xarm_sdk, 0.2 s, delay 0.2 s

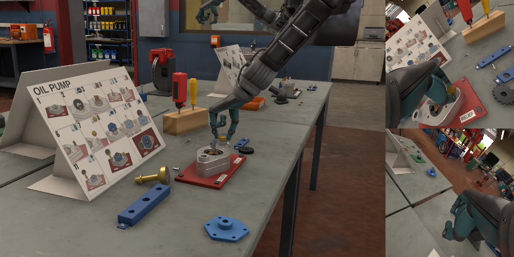R 441 -417 388, 1 0 -100, 100 2 1, 13, tips 17 27 107, 17 67 108, 6 43 74, -10 41 66. L 366 429 84, 0 0 -100, -94 35 0, 10, tips 15 -30 124, 16 -66 125, 7 -44 63, -10 -43 56. Base. Camera 397 1468 417, 6 -96 -29, -100 -6 1
right.set_servo_cartesian([440.5, -417.0, 387.6, 179.7, 0.3, 90.9])
right.set_gripper_position(111)
right.move_thumb(17.2, 27.4, 106.6)
right.move_index(17.3, 66.5, 107.7)
right.move_middle(6.4, 43.3, 74.3)
right.move_ring(-9.9, 40.5, 65.9)
left.set_servo_cartesian([366.3, 429.2, 84.1, 179.8, 0.1, -110.2])
left.set_gripper_position(89)
left.move_thumb(15.2, -30.2, 124.1)
left.move_index(15.5, -66.1, 125.4)
left.move_middle(6.7, -44.3, 63.2)
left.move_ring(-10.4, -42.6, 56.4)
base.move(0.0, 0.0, 0.0)

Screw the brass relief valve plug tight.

right.set_servo_cartesian([440.7, -417.4, 387.9, 179.7, 0.3, 90.9])
left.set_servo_cartesian([367.8, 427.3, 84.1, 179.7, 0.0, -150.1])
left.set_gripper_position(0)
left.move_thumb(16.3, -44.2, 120.1)
left.move_index(17.0, -53.9, 121.4)
left.move_middle(6.7, -44.5, 63.0)
left.move_ring(-10.6, -42.7, 56.2)
